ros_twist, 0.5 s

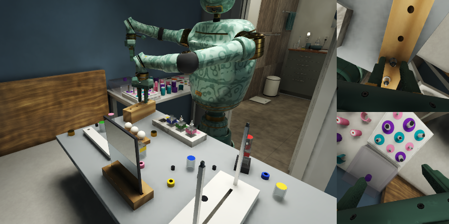R 377 -465 1055, -1 0 -100, 42 91 0, 110. L 465 -87 889, 0 0 -100, 51 -86 0, 30. Base. Camera 853 868 1275, -46 -79 -41, -87 49 2

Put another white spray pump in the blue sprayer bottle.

right_twist: {linear: {x: 0.000, y: 0.000, z: 0.000}, angular: {x: 0.00, y: 0.00, z: 0.00}}
right_gripper: {position: 0.110}
left_twist: {linear: {x: -0.001, y: 0.000, z: -0.012}, angular: {x: 0.00, y: -0.01, z: 0.00}}
left_gripper: {position: 0.030}
cmd_vel: {linear: {x: 0.000, y: 0.000}, angular: {z: 0.000}}
